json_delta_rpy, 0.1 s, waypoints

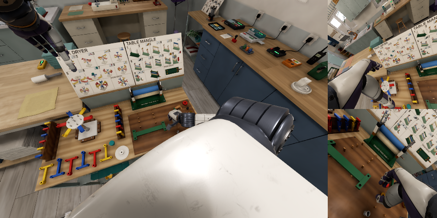R 329 -303 95, 0 0 -100, 98 -19 0, 28, tips 15 25 124, 23 69 125, 6 68 125, -10 40 66, -21 39 59. L 563 -5 569, 0 0 -100, -100 0 0, 96, tips 15 12 123, 21 -106 124, 4 -106 125, -13 -107 122, -28 -104 102. Base. Head -39 57. Camera 104 -44 783, 42 -34 -84, -63 -78 0

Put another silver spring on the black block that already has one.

{"right": {"position": {"x": -56.9, "y": -4.3, "z": -22.5}, "rotation": {"roll": 0.0, "pitch": -0.1, "yaw": 5.4}, "thumb": {"thumb_x": 0.4, "thumb_y": -0.3, "thumb_z": 0.5}, "index": {"index_x": 0.9, "index_y": 0.5, "index_z": 0.2}, "ring": {"ring_x": -0.1, "ring_y": -0.2, "ring_z": -0.4}, "little": {"little_x": -0.6, "little_y": 0.1, "little_z": -0.7}}, "left": {"position": {"x": 0.0, "y": 0.0, "z": -1.3}}, "base": {"forward": 0.0, "left": -0.2, "turn_left": 0.0}, "head": {"pan": -1.0, "tilt": -0.7}}
